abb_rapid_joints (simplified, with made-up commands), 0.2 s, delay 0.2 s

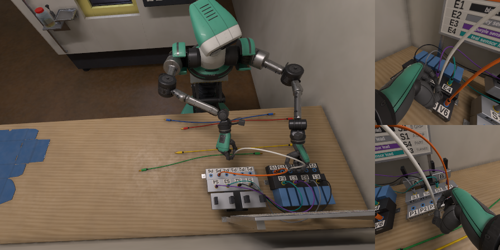R joints 122 15 -102 79 -120 62 -55, 706 54 114, 37 52 -77, 81 -58 0, 0, tips 18 37 107, 20 53 108, 7 46 63, -10 43 55, -22 42 51. L joints 113 49 -94 68 68 -44 92, 790 310 114, 51 -50 -70, -70 -71 0, 0, tips 18 -38 107, 19 -53 109, 6 -45 62, -10 -43 56, -22 -42 51. Torso joints 155. Base. Camera 962 -152 1003, -45 -2 -89, 4 100 -5
T_ROB_R: MoveAbsJ [121.9,15.2,-102.1,78.5,-119.9,61.6,-55.3], v10, fine, tool0;
T_ROB_R: g_MoveTo 0.0;
T_ROB_R: Set_thumb [17.7,37.2,107.2];
T_ROB_R: Set_index [19.9,53.3,108.4];
T_ROB_R: Set_middle [6.6,45.6,62.6];
T_ROB_R: Set_ring [-9.9,43.1,55.4];
T_ROB_R: Set_little [-21.9,42.0,50.6];
T_ROB_L: MoveAbsJ [112.8,48.8,-94.0,68.4,68.1,-44.0,91.5], v10, fine, tool0;
T_ROB_L: g_MoveTo 0.0;
T_ROB_L: Set_thumb [17.7,-37.7,106.7];
T_ROB_L: Set_index [18.9,-52.9,108.8];
T_ROB_L: Set_middle [6.4,-44.8,62.3];
T_ROB_L: Set_ring [-10.0,-43.5,55.6];
T_ROB_L: Set_little [-21.8,-41.9,50.9];
Set_torso [155.0];
Set_base [0.0,0.0,0.0];

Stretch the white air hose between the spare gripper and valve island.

T_ROB_R: MoveAbsJ [121.9,15.3,-102.1,78.6,-120.0,61.6,-55.3], v10, fine, tool0;
T_ROB_R: g_MoveTo 0.2;
T_ROB_R: Set_thumb [18.3,49.5,100.1];
T_ROB_R: Set_index [20.9,42.1,101.2];
T_ROB_R: Set_middle [6.6,45.2,61.8];
T_ROB_R: Set_ring [-10.0,43.0,55.1];
T_ROB_R: Set_little [-21.6,42.1,50.3];
T_ROB_L: MoveAbsJ [112.9,48.8,-94.0,68.5,67.9,-44.1,91.8], v10, fine, tool0;
T_ROB_L: Set_thumb [18.8,-48.7,100.7];
T_ROB_L: Set_index [20.9,-41.8,101.7];
T_ROB_L: Set_middle [6.4,-45.3,61.8];
T_ROB_L: Set_ring [-10.0,-43.5,54.6];
T_ROB_L: Set_little [-21.5,-42.3,50.4];
